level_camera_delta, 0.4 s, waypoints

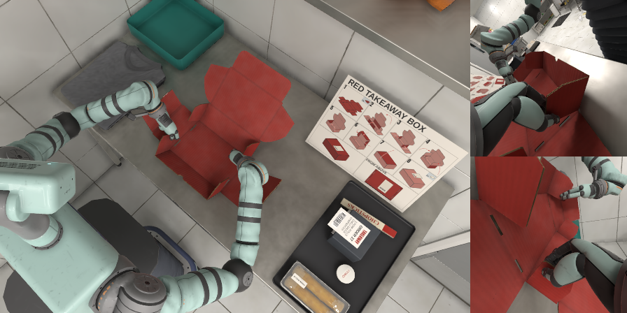R 39 1127 479, 32 87 38, -76 -1 66, 0, tips 11 39 101, 18 48 105, 4 49 104. L -217 1125 562, 1 100 2, -76 0 65, 0, tips 13 -31 104, 18 -41 105, 6 -41 104. Base. Camera 1185, 1 92 40, 100 -1 0

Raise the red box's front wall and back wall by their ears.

R489520485501500498500t504517491i499483492m500493497 L513519516498500502500t503472486i498518491m499507496 B500500500
